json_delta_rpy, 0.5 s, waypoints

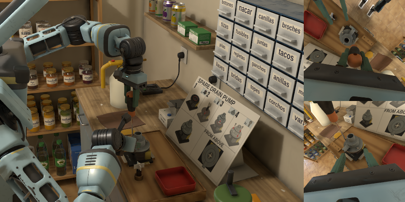R 426 -75 156, 55 65 -53, 76 -65 0, 55. L 465 33 266, -1 0 -100, -41 91 0, 33. Base. Camera 79 -1225 877, 32 85 -42, 94 -33 3

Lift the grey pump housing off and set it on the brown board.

{"right": {"position": {"x": 0.3, "y": -0.1, "z": -0.1}}, "left": {"position": {"x": 5.2, "y": -5.7, "z": 2.0}, "rotation": {"roll": 0.3, "pitch": -0.2, "yaw": 51.3}, "grip": 0.00}, "base": {"forward": 0.0, "left": 0.1, "turn_left": 0.0}}
